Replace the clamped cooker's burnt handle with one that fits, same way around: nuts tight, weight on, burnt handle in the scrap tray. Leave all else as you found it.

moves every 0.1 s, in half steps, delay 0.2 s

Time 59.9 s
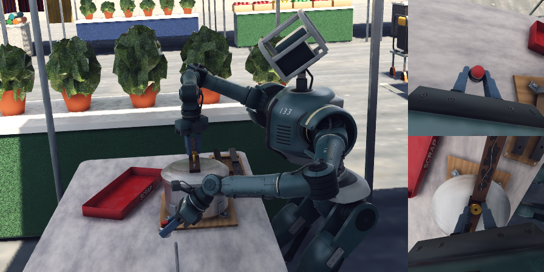C517 R483655687500600500587500550024e486600762 L460684600426567507509500600031e570636567

R500498500500414500500 Le498504501
R500498500500392500500
R500498500499388498500
R499498498499388498500
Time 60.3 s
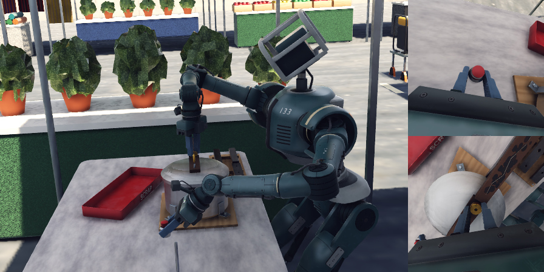C517 R483655687500600500558500581024e486600762 L460685600426567507509500600031e570636567

R499498498499388498500
R499498498497388499500e496512500
R499498498497388499500
R499498498497388499500
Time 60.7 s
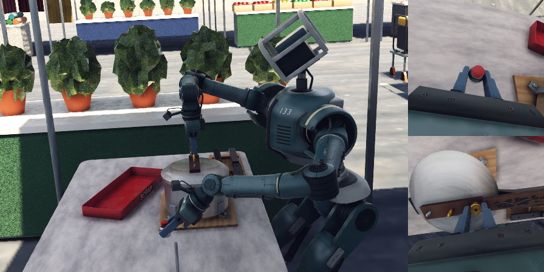C517 R483655687500600500479500598024e484606762 L460684600426567507509500600031e570637567

R499498498497388499500
R499498498497386499500
R501498497497386499500
R501498497499388498500
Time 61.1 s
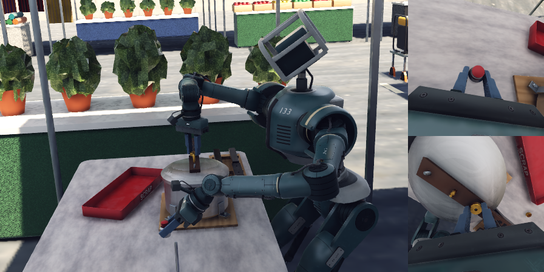C517 R483655688500600501413500550024e483609761 L460684600426567507509500600031e570637567

R501498497499388498500e497510499
R501498497498386497500
R501498497498388497500
R501498497499388498500
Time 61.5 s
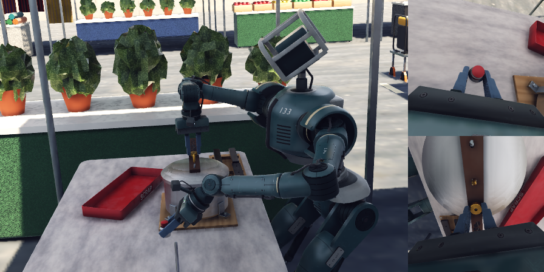C517 R483655688499600501405499469024e482612761 L460684600426567507509500600031e570637567

R501498497499386498500
R501498497499386498500
R501498497499388498500e501496497
R502498499499388498500e504482502
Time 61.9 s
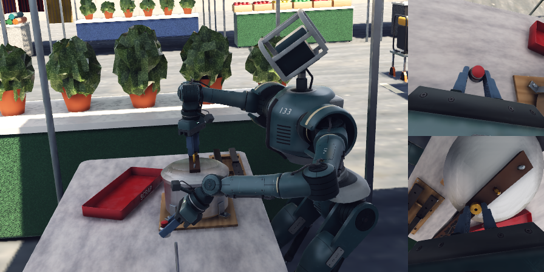C517 R483655687500600500459500409024e481616760 L460684600426567507509500600031e570637567

R502498499499388498500
R502498499499386498500
R502498499499386498500
R502498499499388498500
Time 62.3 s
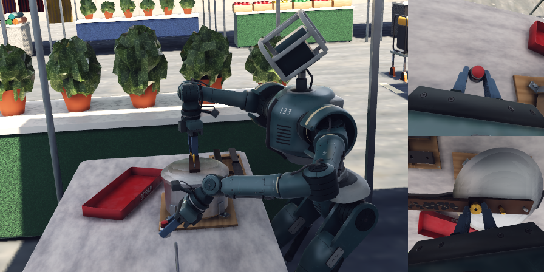C517 R483655687500600500540500408024e481615761 L460685600426567507509500600031e570637567

R502498499499398498500e499506498
R502498499499436498500
hold
hold
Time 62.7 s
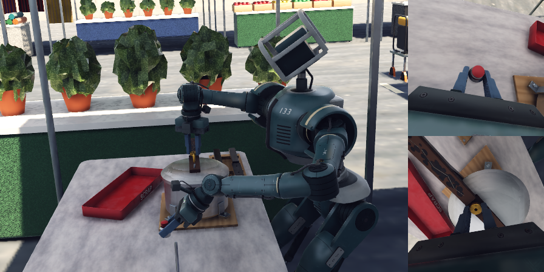C517 R483655687499600500590501456024e481618760 L460684600426567507509500600031e570637567

hold
R502498499500544500510e502488503
R502498499500590500500e507466507
R500500500500610500500
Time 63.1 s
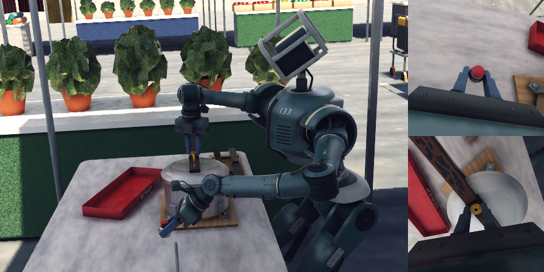C517 R483655687499600500593501462025e481618760 L460685600426567507509500600031e570637567

R498500501500612500500
R498502501500612500500e505482504
R500500500500612500500
R500500500500612500500
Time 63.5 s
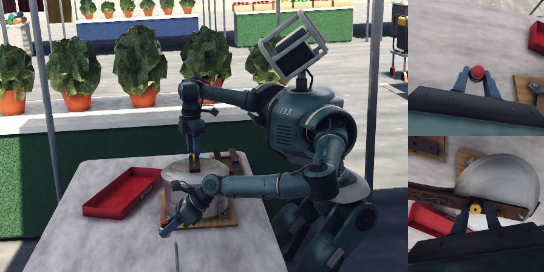C517 R483654687500600500537500407034e482613761 L460685600426567507509500600031e570637567

R501500502500614500500
R501500502501614502500e506480501
R500500500501612502500
R500500500500612500500
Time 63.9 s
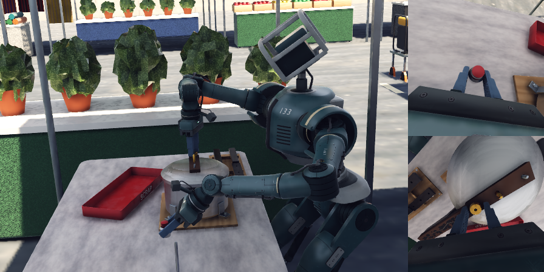C517 R483654687500600500466500406034e483609762 L460685600426567507509500600031e570637567

R500500500500612500500
R500500500501612502500e507478500
R500500500501612502500
R502500499500612500500
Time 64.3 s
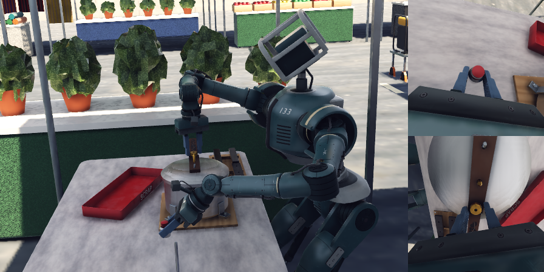C517 R483655687500600500407500463034e484606762 L460685600426567507509500600031e570637567

R500500500500612500500
R500500500501614502500
R500500500501614502500
R500500500501612502500
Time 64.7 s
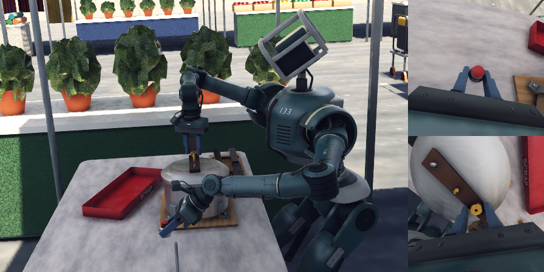C517 R483655687500600500410500543034e485601762 L460685600426567507509500600031e570637567

R500498500500612500500
R500498500500612500500
R501500502501612502500
R501500502501612502500e514472496
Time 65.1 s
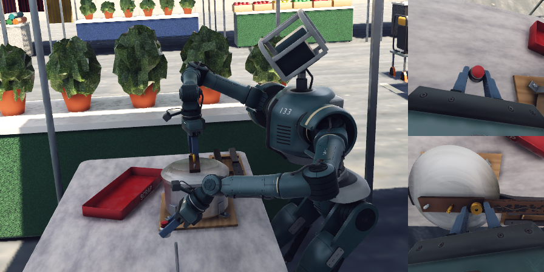C517 R483654687500600500482500598034e487598762 L460685600426567507509500600031e570637567

R500500500500612500500
R500500500500612500500e517468494
R500500500501596502466
R500498500500520500500e507486496
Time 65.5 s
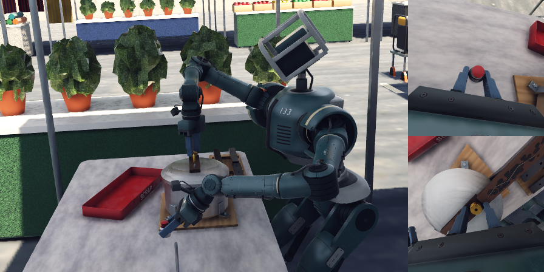C517 R483655687500600500552500585034e489593762 L460685600426567507509500600031e570637567

R500498500499438498500
R500500500499396498500
R500500500500388500500
R500500500500388500500
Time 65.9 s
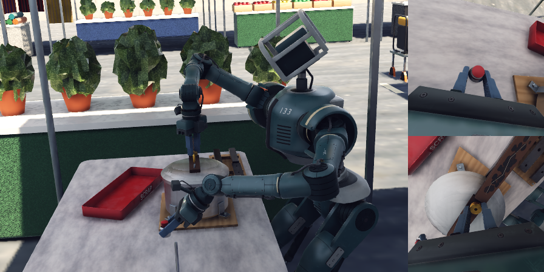C517 R483654687500600500566500575025e491590761 L460684600426567507509500600031e570637567

R499500498499386498500
R499500498499386498500e490520504
R499500498499388498500
R499500498497388499500
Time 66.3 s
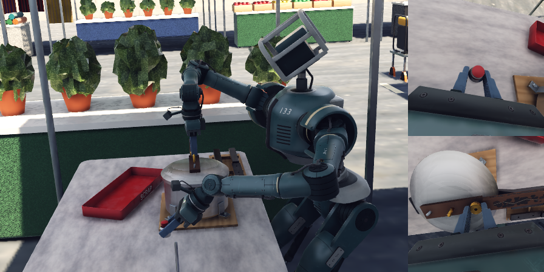C517 R483654687500600500489500599024e487596762 L460684600426567507509500600031e570637567

R499500498497388499500
R499500498499388498500
R499500498499388498500e493518500
R501500497498386497500
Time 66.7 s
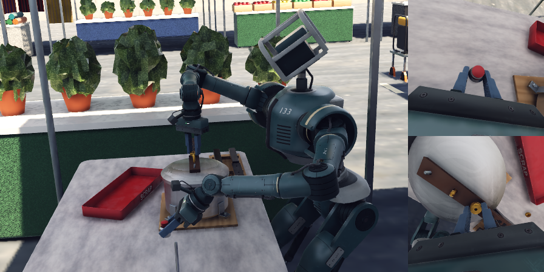C517 R483654688499600501413499550024e486600762 L460684600426567507509500600031e570637567

R501500497498386497500
R501500497498388497500
R501500497498388497500e496516500
R501500497499386498500
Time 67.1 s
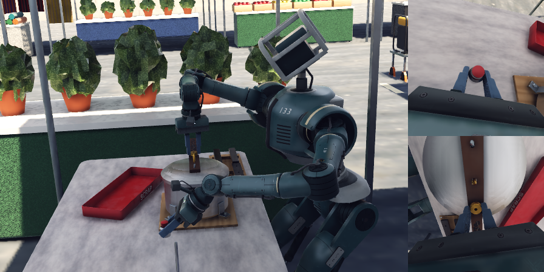C517 R483654688499600501402500479024e484605762 L460684600426567507509500600031e570637567

R501500497499386498500
R501500497499388498500
R501500497499388498500
R502500499499388498500e496514498
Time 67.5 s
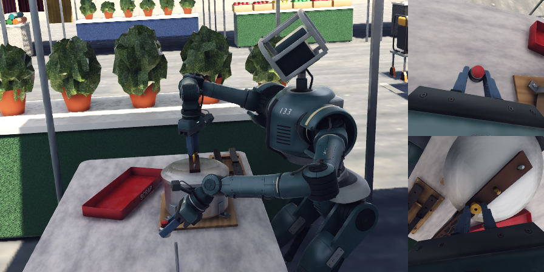C517 R483654688499600500450500413024e483609762 L460685600426567507509500600031e570637567

R502500499499388498500
R502500499499386498500
R502500499501386497500e497512495
R502500499501388497500
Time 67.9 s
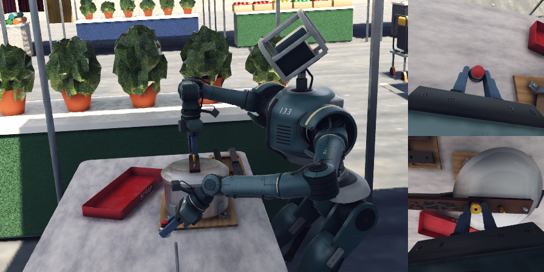C517 R483654687499600500540500408024e482612761 L460684600426567507509500600031e570637567

R502500499499398498500
R502500499499436498500
R500500500499476498500
hold
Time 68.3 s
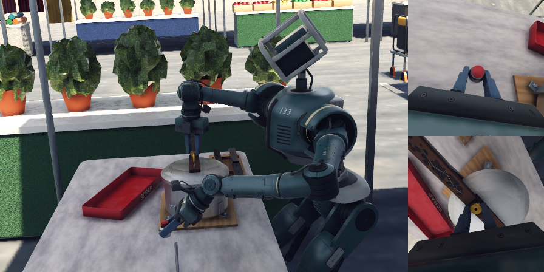C517 R483654687500600500592501462024e481615760 L460685600426567507509500600031e570637567

hold
R500500500500546500510
R500500500500592500500e503484505
R502500499500610500500
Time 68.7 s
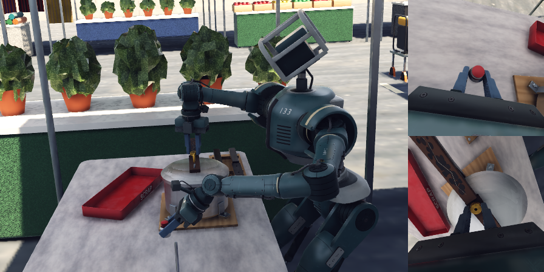C517 R483654687500600500594501466024e481616760 L460684600426567507509500600031e570637567

R500500500500612500500
R500500500500612500500
R500500500500612500500
R501500502501612502500e506480506
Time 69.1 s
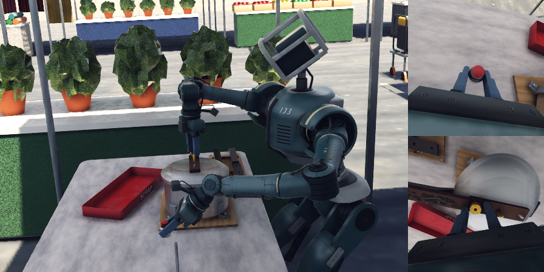C517 R483654687500600500537500407034e482613761 L460684600426567507509500600031e570636567

R501500502501612502500
R500500500500612500500
R500500500500612500500
R500500500501612502500e507478503
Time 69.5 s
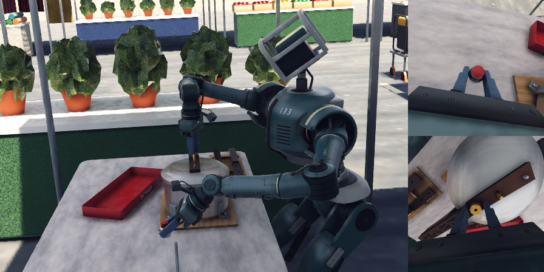C517 R483654687500600500456500410034e483609761 L460685600426567507509500600031e570637567

R500500500501612502500
R502500499501614502500
R500500500500614500500
R500500500500612500500e508478502
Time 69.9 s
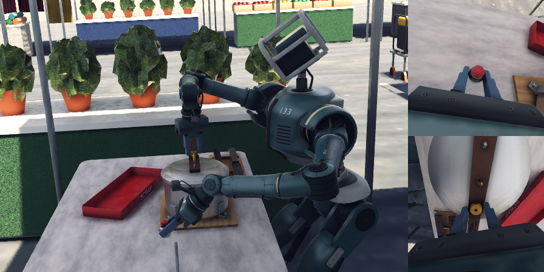C517 R483654687500600500407500462034e484605762 L460684600426567507509500600031e570637567

R500500500501612502500
R500500500501612502500
R501500502501612502500
R500498500501612502500
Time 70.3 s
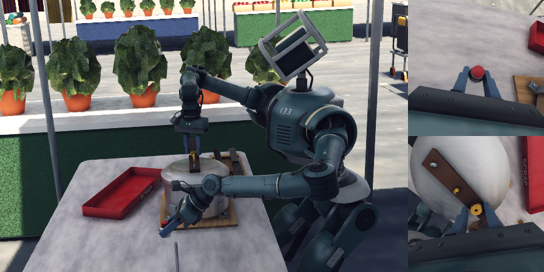C517 R483654687500600500410500544034e485601762 L460685600426567507509500600031e570637567

R500500500500614500500e511474498
R500500500500612500500
R500500500501612502500
R500500500501612502500
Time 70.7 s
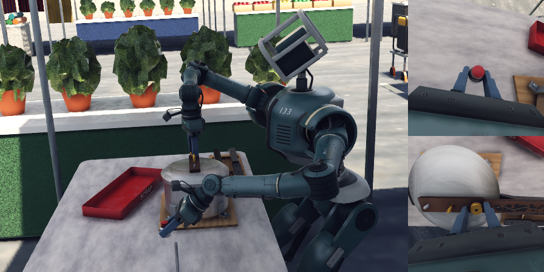C517 R483654687500600500483500598034e487597762 L460684600426567507509500600031e570637567

R500500500501612502500
R501500502500612500500e516472495
R500498500500596500466
R500498500500520500500
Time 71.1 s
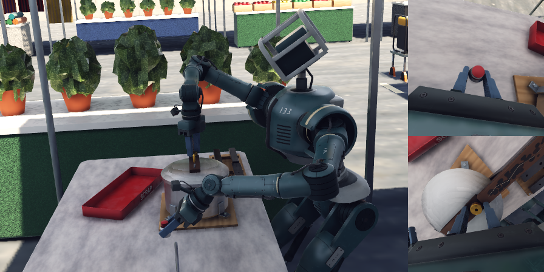C517 R483655687500600500552500585034e489592761 L460684600426567507509500600031e570637567

R500500500500438500500
R500500500500396500500
R500500500499386498500
R500500500499386498500
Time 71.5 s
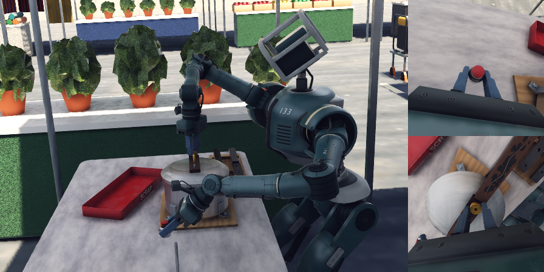C517 R483654687500600500559500581024e490590761 L460684600426567507509500600031e570637567

R499500498499388498500e490520504
R499500498499388498500
R499500498499388498500
R499500498497388499500
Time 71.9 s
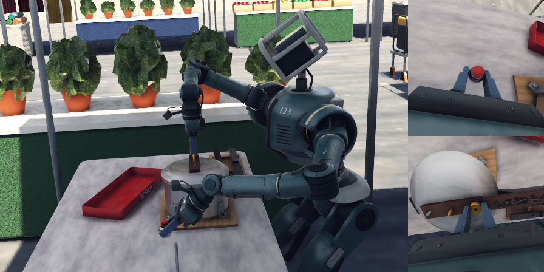C517 R483654687500600500479500598024e488596762 L460684600426567507509500600031e570637567

R499500498497388499500
R499500498497386499500e494518501
R499500498498386497500
R501500497498388497500
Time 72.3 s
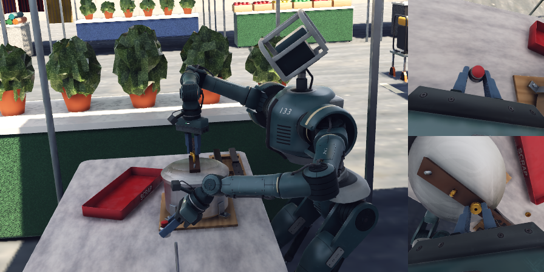C517 R483654688499600501413499550024e485601762 L460684600426567507509500600031e570637567

R501500497498388497500
R501500497499388498500e494516499
R501500497499388498500
R501500497499386498500
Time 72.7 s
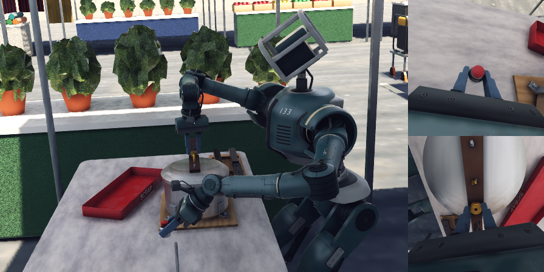C517 R483654688500600500405500469024e484605762 L460684600426567507509500600031e570637567

R501500497498386497500
R501500497498388497500e496512498
R501500497499388498500
R502500499499386498500
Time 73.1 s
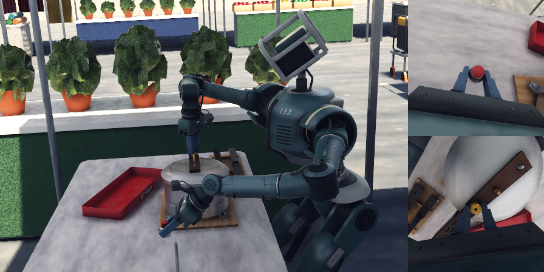C517 R483654688500600500459500409024e483609762 L460684600426567507509500600031e570637567

R502500499499386498500
R502500499499388498500
R502500499499388498500
R502500499499388498500e498510497
